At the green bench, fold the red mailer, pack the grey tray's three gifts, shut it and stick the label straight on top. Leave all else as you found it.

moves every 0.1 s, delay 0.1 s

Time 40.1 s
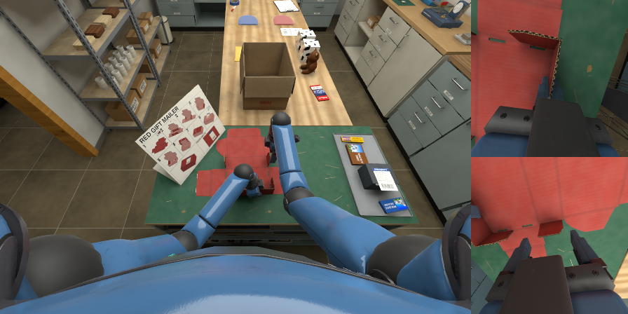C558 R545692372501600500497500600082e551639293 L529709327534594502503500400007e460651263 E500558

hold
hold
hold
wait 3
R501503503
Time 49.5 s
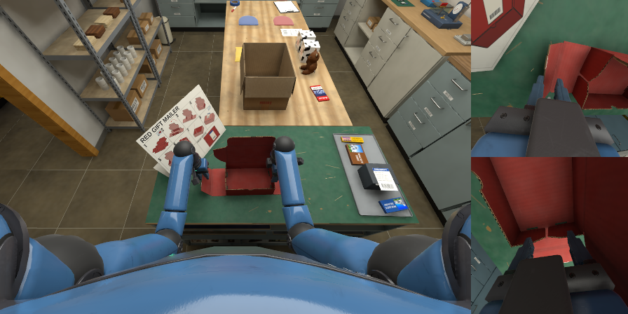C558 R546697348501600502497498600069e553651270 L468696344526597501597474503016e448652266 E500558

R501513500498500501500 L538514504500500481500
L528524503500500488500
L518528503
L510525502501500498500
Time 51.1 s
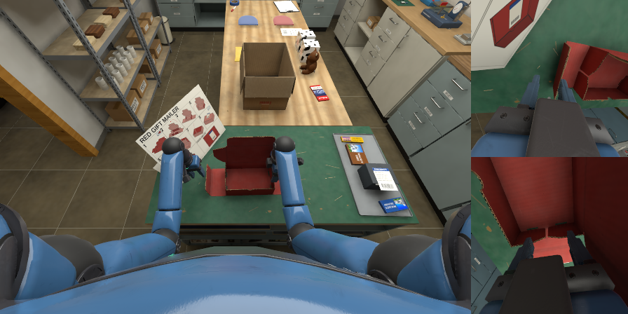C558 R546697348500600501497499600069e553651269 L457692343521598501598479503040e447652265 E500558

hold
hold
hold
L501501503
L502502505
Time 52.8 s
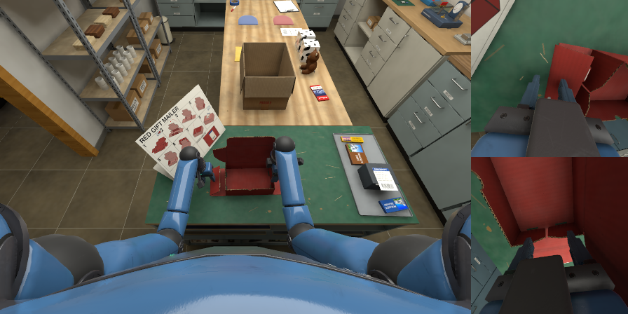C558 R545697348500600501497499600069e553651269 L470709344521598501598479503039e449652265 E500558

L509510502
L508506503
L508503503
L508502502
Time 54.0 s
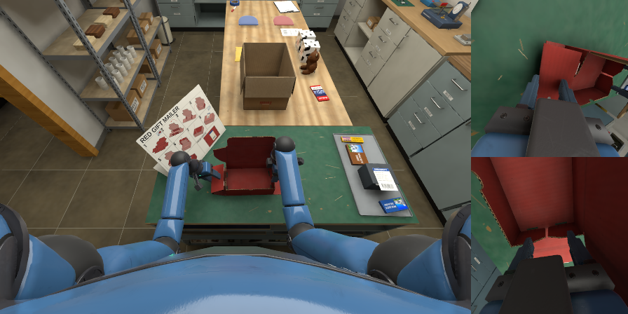C558 R546697348500600502497498600069e553651269 L477699344553584513584446503042e447653258 E500558

L519487503503499497500
L520492503501499507500
L519497503500499515500
L519501503499500520500
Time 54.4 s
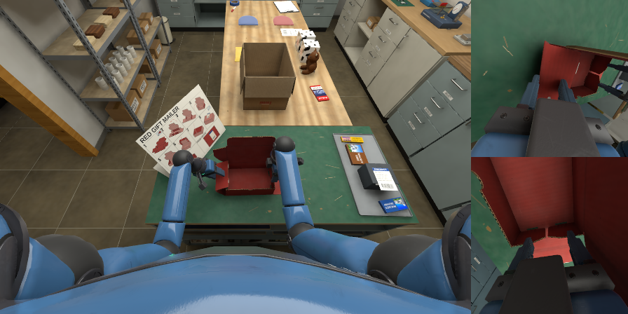C558 R546697348500600502497498600069e553651269 L483694345544589515589455503040e449653258 E500558

L518503503499500522500
L517504503499500523500
L517505503499500523500
L516507503499500523500
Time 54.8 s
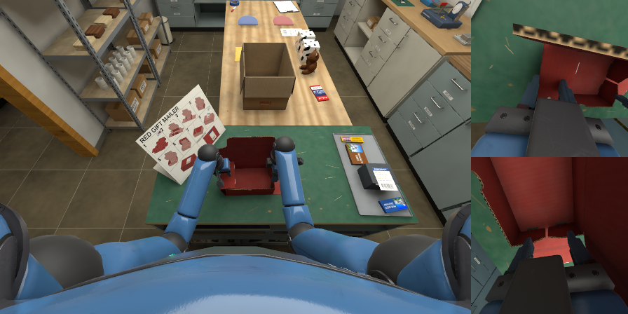C558 R546697348500600502497498600069e553651269 L490693345510598514599489503040e455651265 E500558

L513507503499500522505
R501513500 L509507503499500519500
L504507503500500515515
L498506502500500508500
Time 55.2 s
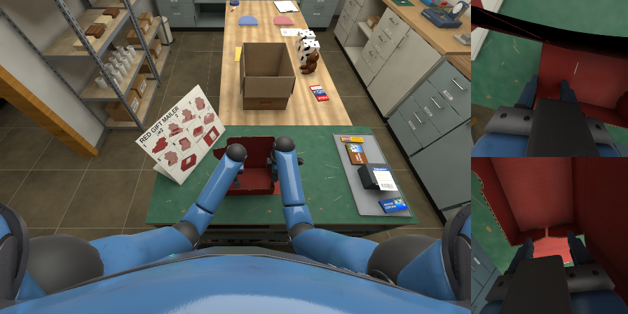C558 R545697348500600502497498600069e552651269 L493695345480597514598519503056e463649270 E500558

L494504502500500502510
L492504502
L492502503500500499493
L494504504500500496500
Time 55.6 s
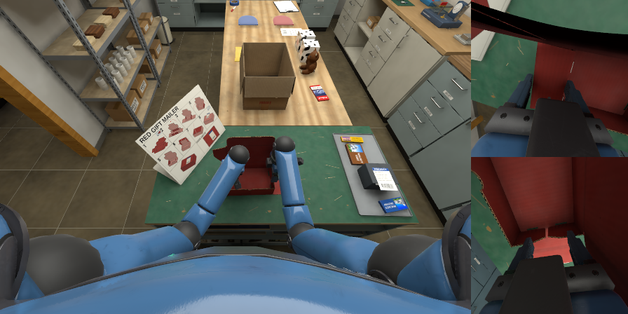C558 R545697348500600502497498600069e552651269 L490695345480597514598520503066e462649270 E500558

L498506505502500493480
L502507507506500492500
L508511509508501491489
L508516512511502492500
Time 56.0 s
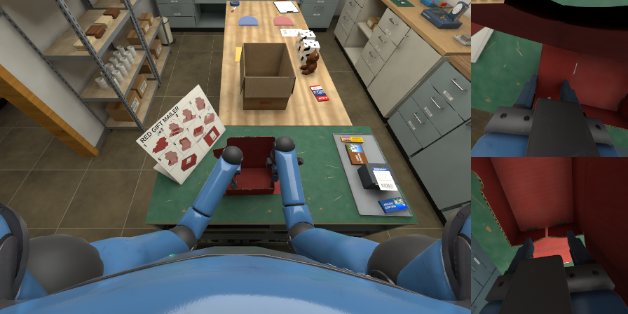C558 R546697349500600502497498600069e553651271 L491694347490597521599510504042e459651267 E500558

L506521515514502494493
L503526515516501494500
R501504507499500500500 L501504506498500500500
R501504507 L500505505493500501500
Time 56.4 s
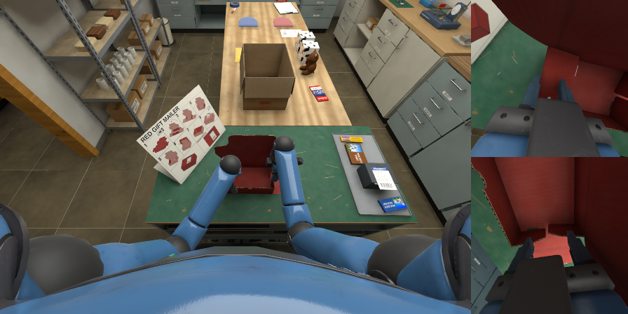C558 R546696349500600502498498600070e553650272 L492693348491594532600508504035e457652264 E500558

L502505510500500498504
hold
hold
hold
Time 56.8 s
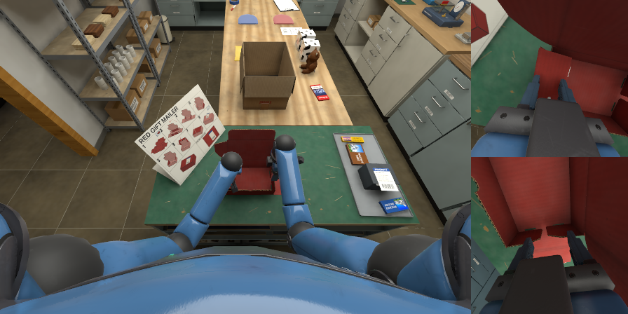C558 R546696349500600502497498600069e552650269 L492694347492594532600507504039e457652261 E500558

hold
R500509498 L500500502498502507506
R500512497 L500499502496503514521
R500515496 L500499501497502511500
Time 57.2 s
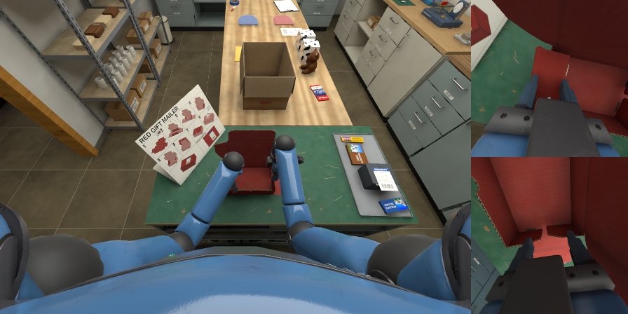C558 R546696349500600502497498600068e552650269 L492694348483594530599517501059e459651264 E500558

R500517495 L498500501499501505514
R500518495 L495501502500500501500
R500517495 L493501502500500498500
L493500502500500497500
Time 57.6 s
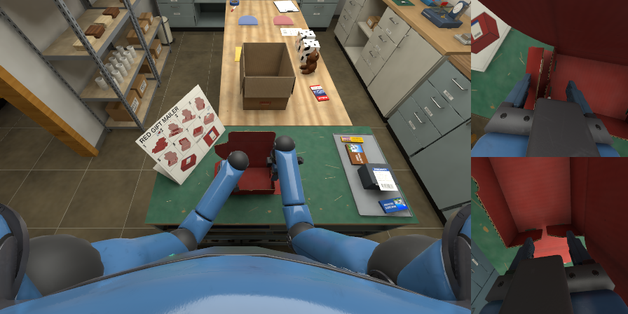C558 R546696349500600503497497600067e552650269 L490694348481594530598520500073e459651264 E500558

L494501502500500496500
L496502502500500496500
L497501502500500496500
hold
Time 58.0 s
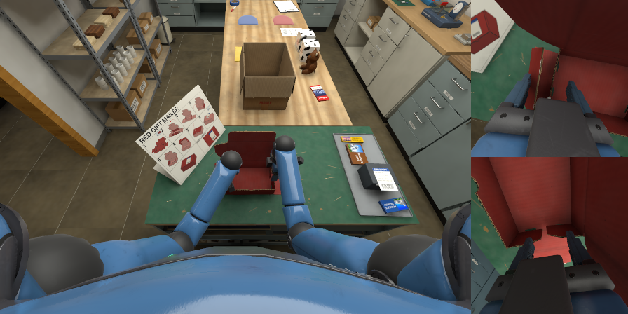C558 R546696349500600503497497600067e552650269 L488694348486594530599514501073e457652262 E500558

L500502502499500499500
L501501502
hold
hold
hold
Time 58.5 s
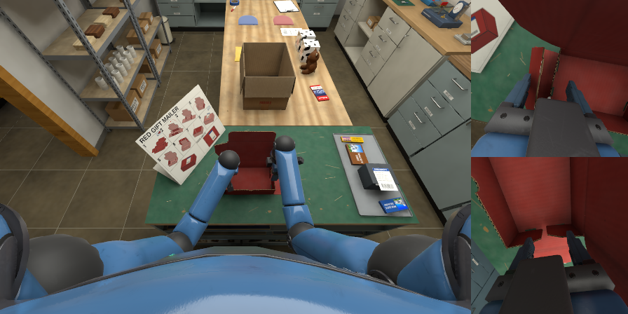C558 R546696349500600503497497600067e552650269 L488694348487595529599513500073e457652262 E500558

L500501501
hold
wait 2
R501517495498500500491 L498490499498500497496
L495478497496500494489
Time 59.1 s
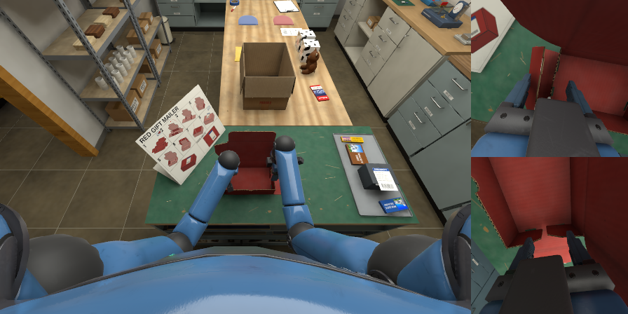C558 R546696349500600503498497600067e552650269 L487693347488595529599513500073e456652262 E500558

L493469495495500491500
L489468495493500487477
L480482499493500480500
L472499503494501474480
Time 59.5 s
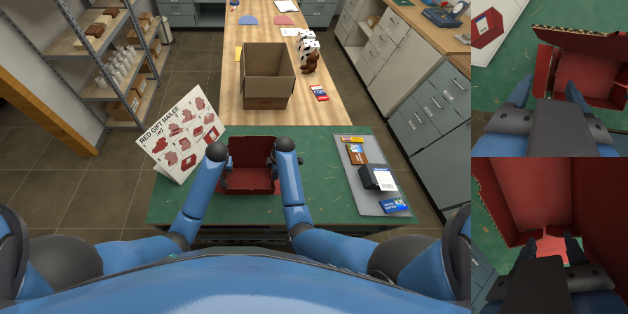C558 R545697349500600504497496600056e552651268 L483680345505598521600495500055e452652263 E500558

L472512503495501473500
L479520503496501474500
L492530503498500477500
L503537502499499481500
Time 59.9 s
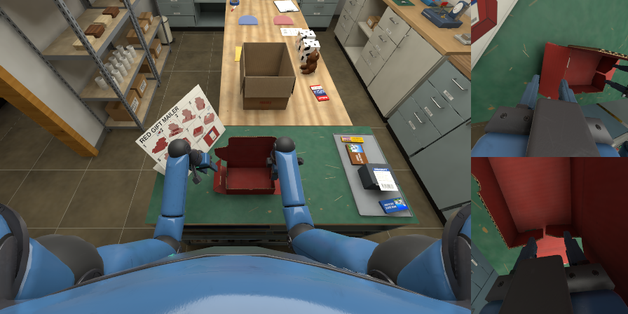C558 R546697349500600504497496600056e553651268 L472686345544589514590456500042e447653259 E500558

L510534501500500488500
L515526501501500495500
L518516501
L519507501
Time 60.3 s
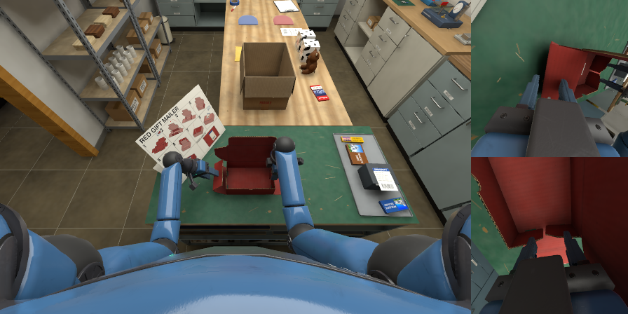C558 R546697349500600504497496600056e553651268 L477699345558580515581442500042e446653257 E500558

L518498501
L517493501499500502500
L517493503500499508500
L516494504502499514500
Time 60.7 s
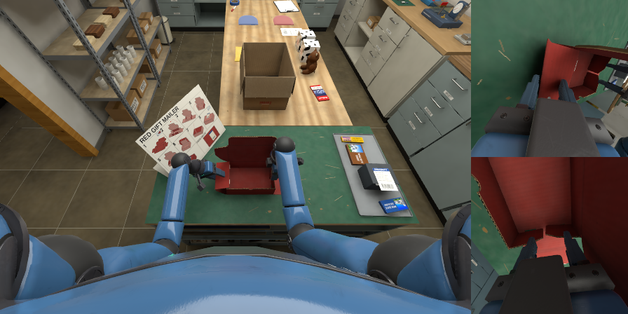C558 R546697349500600504497496600056e553651268 L484697345555582514583444501042e448653258 E500558

L516496505504498518500
L515498505504498521500
L514501505503499523500
L513502505502500523500
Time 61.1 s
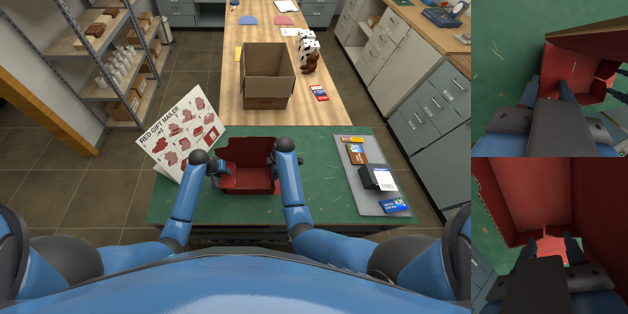C558 R546697349500600504498496600056e553651268 L490696346528594520596471500042e452652260 E500558

L510503504501500520500
L508503503502500516500
L507502503501500509500
hold
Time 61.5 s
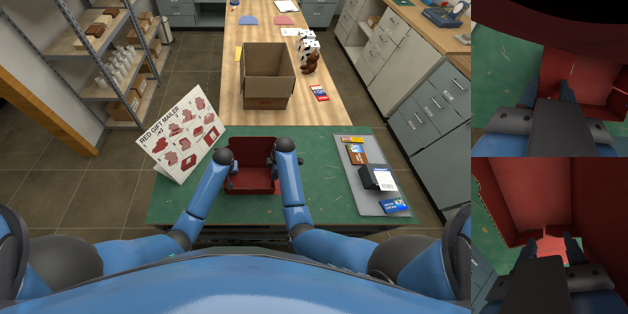C558 R546697349500600504498496600056e553651268 L493697347501597523600499500044e457651264 E500558

hold
R500514496497500501505 L501501502
R500514497 L498500502
L498501502
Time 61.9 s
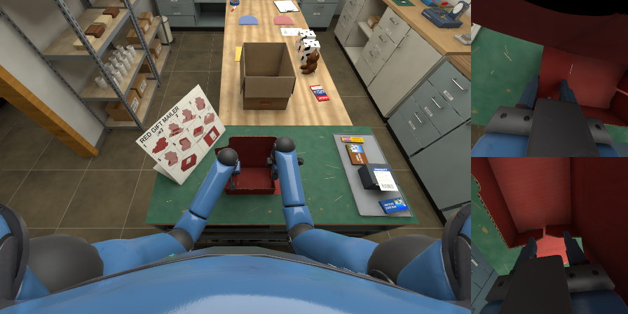C558 R546697349500600504498496600056e553651268 L493697347500597522600500500042e457651264 E500558

L498501502
R501515497
L500502502500500500500
L503503502501500501500
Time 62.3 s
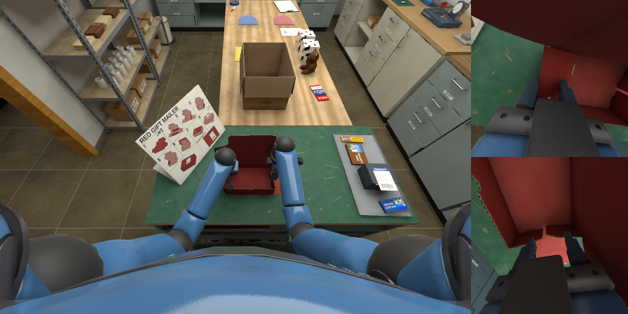C558 R546697349499600504498496600059e553651269 L492697347501597523600499500042e456651264 E500558

L505503503502500503500
L506503503502500504500
L506503504502500503500
hold
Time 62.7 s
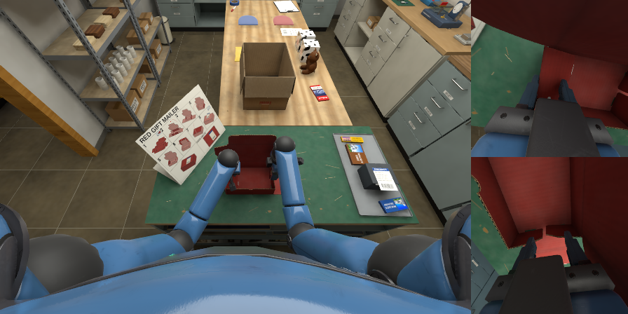C558 R545697349499600504498496600059e553651269 L493697348496597526600504500042e458651264 E500558

L502502503
hold
hold
L500504504504500500497
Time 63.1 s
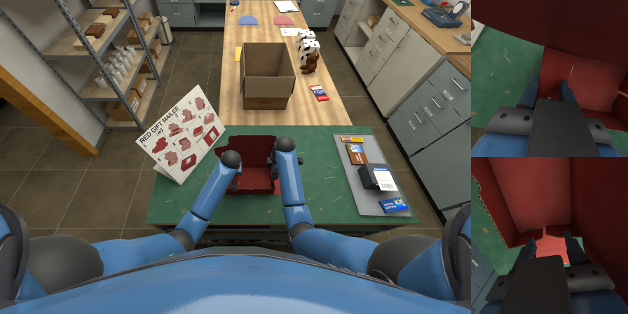C558 R546697349500600504498496600059e553651269 L494698348496596526600504500042e458651264 E500558

L499506507509500499493
L498508508512500497500
L498509509515501496491
L498512510516501498500
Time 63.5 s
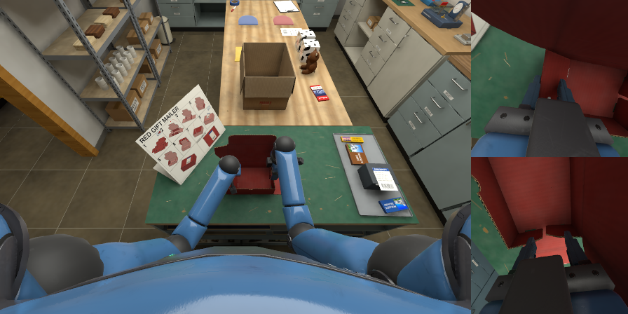C558 R546697349500600504498496600059e553651269 L493699350498592540600501501032e454653257 E500558

L498516511516500499490
L499514510516500499494
L500514508514500500497
L498517507509500500500
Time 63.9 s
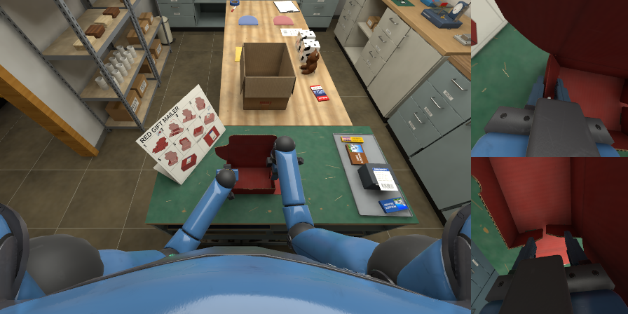C558 R546697349500600504498496600059e553651269 L492702353501579561600499500025e450654250 E500558

L496517505504500501500
L495515503502499501500
L495513501501499501474
hold
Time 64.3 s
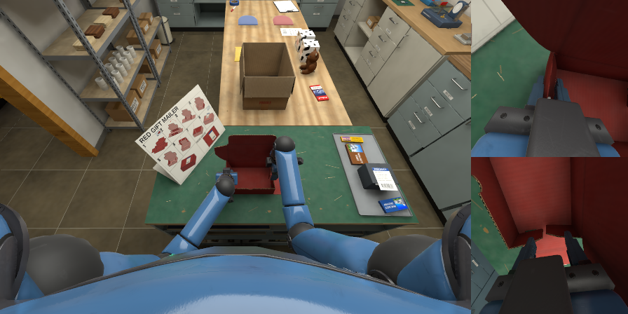C558 R545697349499600504498496600059e552650269 L491706354501574567600498500022e448654248 E500558

L497512501
L499516501
L499520501500500501496
hold
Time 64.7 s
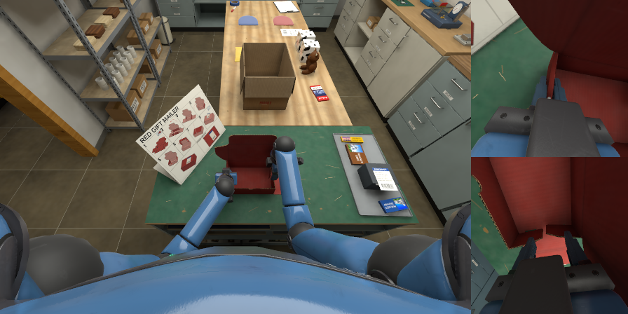C558 R546697350500600504498496600059e553650270 L491706355501574567600498500014e449654249 E500558

L500520501
L499519501500500502500
hold
L499517502502501502500
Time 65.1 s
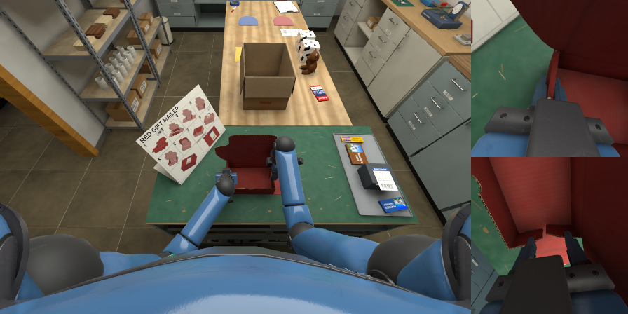C558 R546697350500600504498496600059e553651270 L491708354500576566600500501015e450654250 E500558

hold
L499517502503500502500
L498517502503500503510
L498517502503500505500
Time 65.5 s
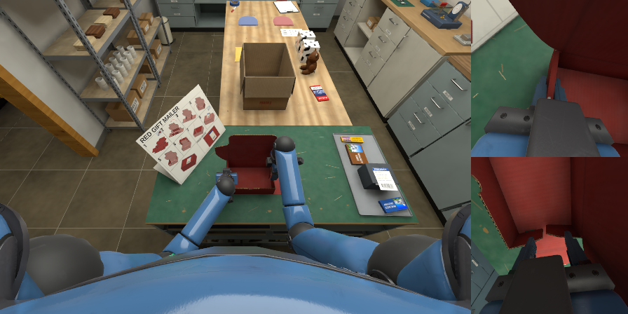C558 R546697350500600504498496600059e553651270 L491708355499576565600501500015e450654250 E500558

L497516502503500506523
L496516502503500506500
L496516502503499507500
hold
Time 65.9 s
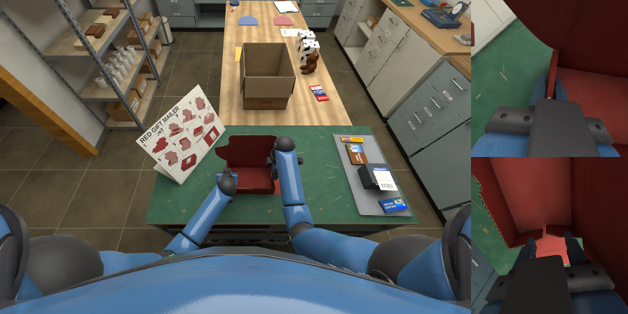C558 R545697350499600504498496600059e553651270 L490708354496576565600506499034e450654251 E500558

hold
hold
hold
R500501497 L501512503504499497482
R500489497497503500500 L503508503504499492462
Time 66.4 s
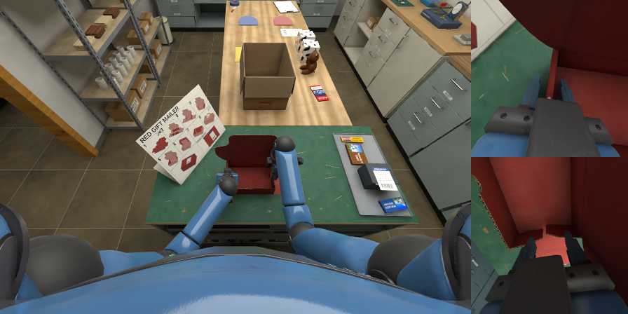C558 R546697349500600503498497600059e553651269 L490708354496576564600507498038e450654250 E500558

R508486500498515501497 L501508503504498494500
R517490500498528501493 L499508503
R523497499497535501500
R526501499497539502489
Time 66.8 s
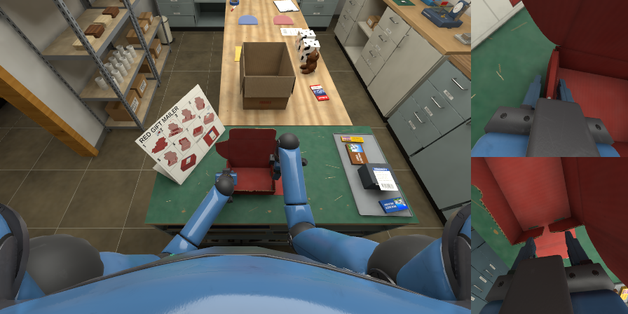C558 R550692347499600500527500596061e554650269 L491707354502576565600499499020e449654248 E500558

R526504499498540502500
R526505500498540502495
R526506500497540502500
R527509500497539501500
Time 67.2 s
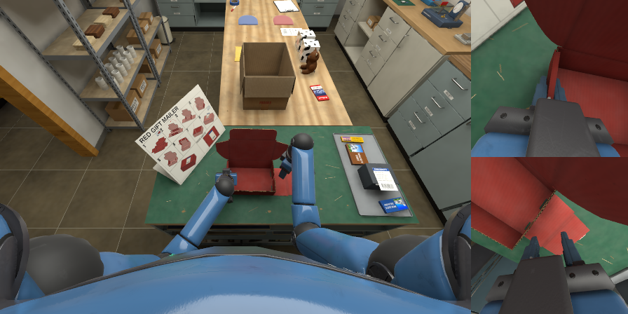C558 R561693346495600499578505563046e557650269 L491707354501576565600499499014e449654248 E500558

R529517500498536501500
R530525500498533501500
R528529500498527501500
R523528501499520501500
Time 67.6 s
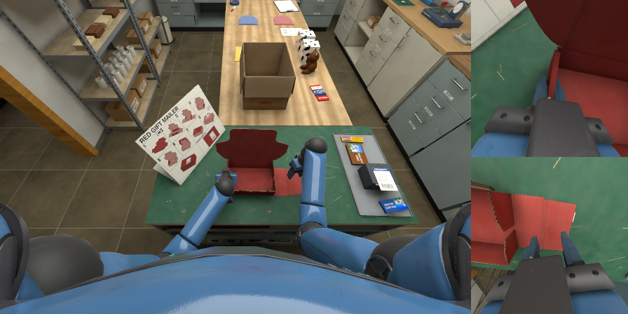C558 R574701345492600499599508514046e561650269 L491707354501576565600499499014e449654248 E500558

R513524501500511500500
R504520502
R500518502
R498517502
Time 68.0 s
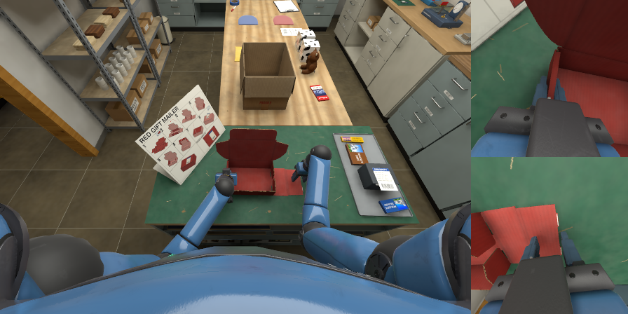C558 R579711345491600500600509500046e562650269 L491707354501576565600499499014e449654248 E500558

R494511501
R491507501
R490502501499500502500
R491497501
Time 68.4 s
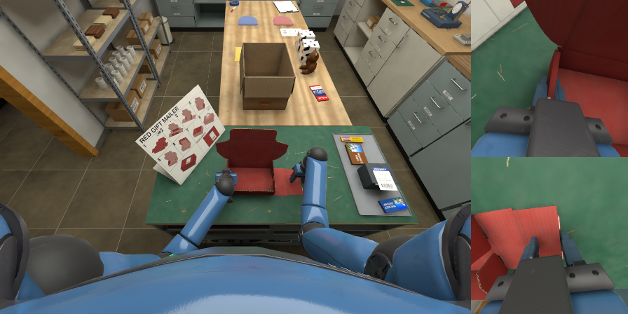C558 R577713346494600500600506500047e561650269 L490707354501576565600499499013e448654248 E500558

R491488501
R489481501500499503488
R484477501500499507500
R478477501499499512472
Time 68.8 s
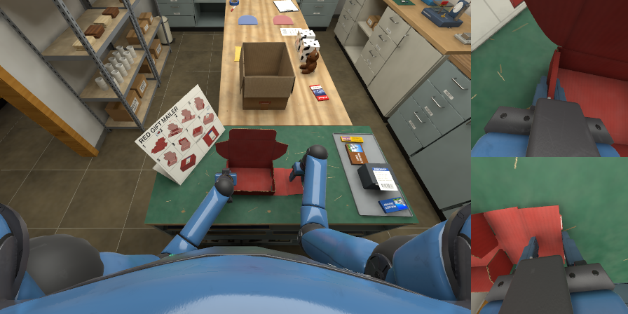C558 R575706345492600500600508499049e560650268 L490707354501576565600499499013e448654248 E500558

R469481501499499518500
R462487501499499522479
R462497502500499522500
R465509502500499520500
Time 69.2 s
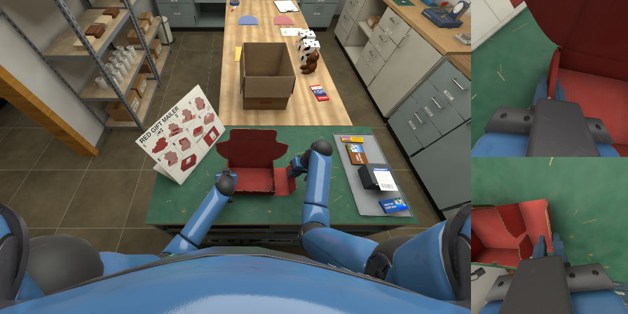C558 R563698345467594500594533499016e561650269 L491707354501576565600499499013e449654248 E500558

R472520501499500513500
R480526500499499506500
R487527499
R496523500
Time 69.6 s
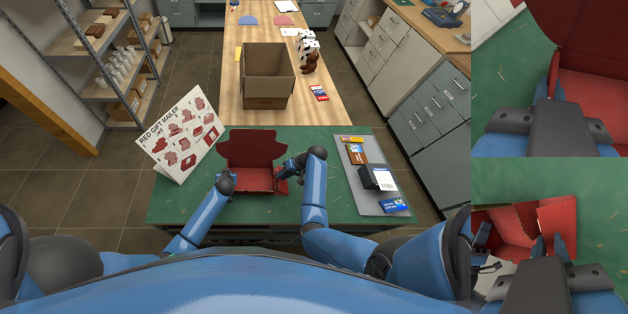C558 R553706346454589500589546499015e560650269 L491707354501576565600499499013e449654249 E500558

R501500501499499499503
R505477501500500496509
R511465502500500492500
R518464502500499490514
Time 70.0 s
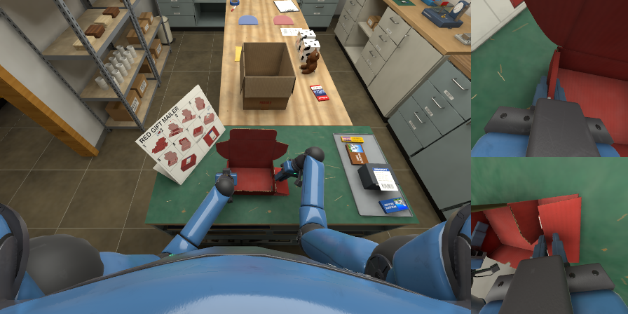C558 R554702345458591500591542499024e560651268 L490707354501576565600499499013e449654248 E500558

R534476503500499489500
R549492503499500489506
R549499502499500490500
R540501501499500491500
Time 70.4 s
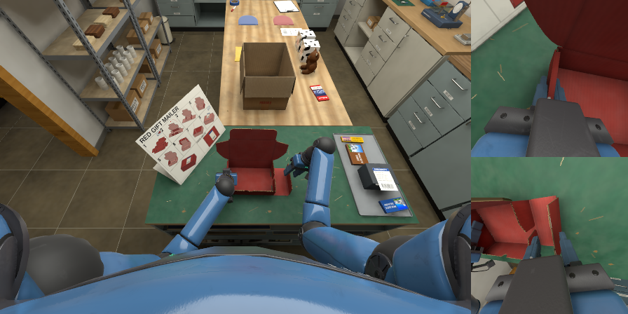C558 R570693345473596499596527500040e563649271 L491707354501576565600499499013e449654248 E500558

R523501502
R507501502500500498500
hold
hold
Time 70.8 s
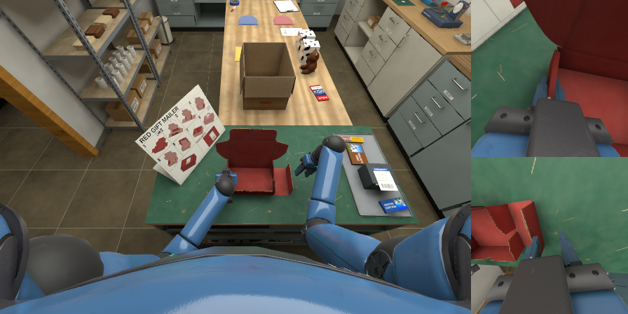C558 R578693345479598499598521499040e564649271 L491707354501576565600499499013e449654248 E500558

L500511503502500500507
L501513503502501501500
L501514504
L501515504503502501500
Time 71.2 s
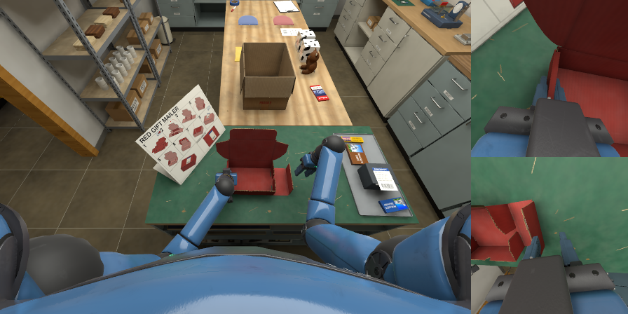C558 R578693345479598500598521500040e564649272 L491708354502576565600500498014e449654249 E500558

L500515504503501502507
hold
L500516503502501502500
hold
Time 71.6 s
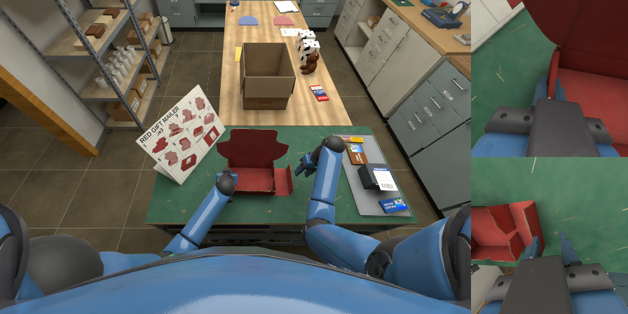C558 R578693345479598500598521500040e564649272 L491708354501576565600501497014e449654249 E500558

L500516504503500502507
hold
hold
hold
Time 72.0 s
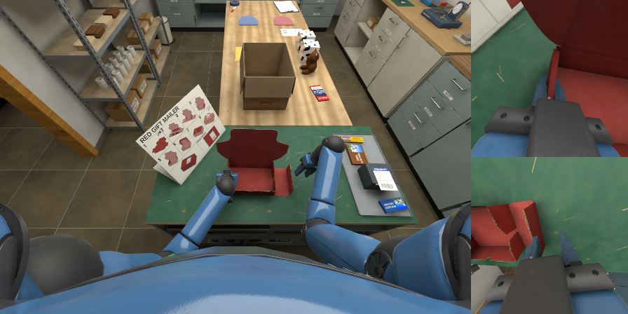C558 R578693345479598500598521500040e564649272 L491708355501576565600502496014e450654250 E500558

hold
hold
hold
hold
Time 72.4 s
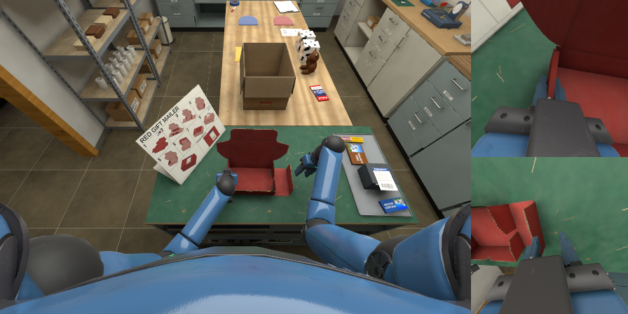C558 R578693345479598500598521500040e564649272 L491708354501576565600502496014e450654250 E500558

hold
hold
hold
hold
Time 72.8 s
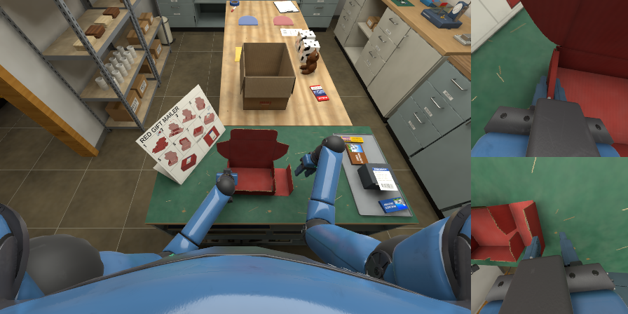C558 R578693345479598500598521500040e564649272 L491708354501576565600502496014e450654250 E500558

hold
hold
hold
hold
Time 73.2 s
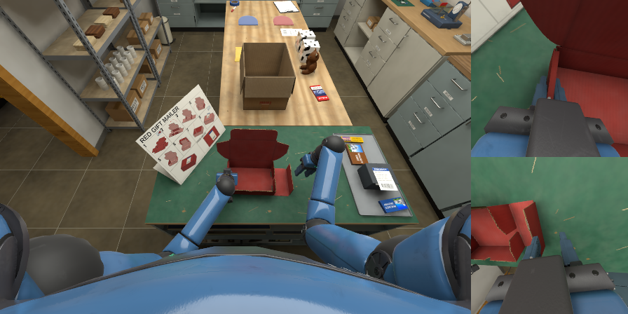C558 R578693345479598500598521500040e564649272 L491708354501576565600502496014e450654250 E500558

L499515504503500503506
L498515504503500505500
L498515504503500506500
L497515504504500506500
